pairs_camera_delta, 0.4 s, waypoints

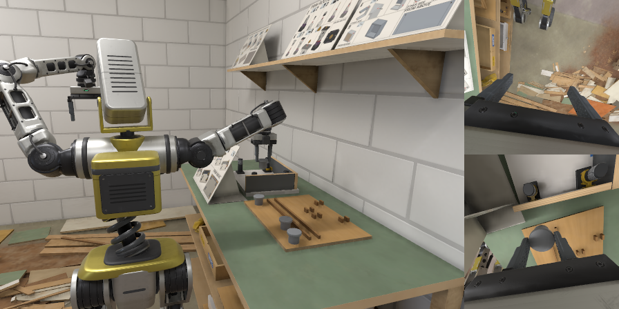R 145 21 1409, -1 98 21, 98 -3 21, 49. L -564 -146 1191, -1 97 22, -96 5 -28, 110. Base. Camera 1371, 1 -98 -22

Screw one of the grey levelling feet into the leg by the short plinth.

R: position x=-26 y=-10 z=+75 rotation rx=+0.2 ry=+0.1 rz=-0.4 grip=-5 | L: position x=+0 y=+0 z=+0 rotation rx=-0.1 ry=+0.0 rz=-0.1 | base forward=+0 left=+0 turn_left=+0.0
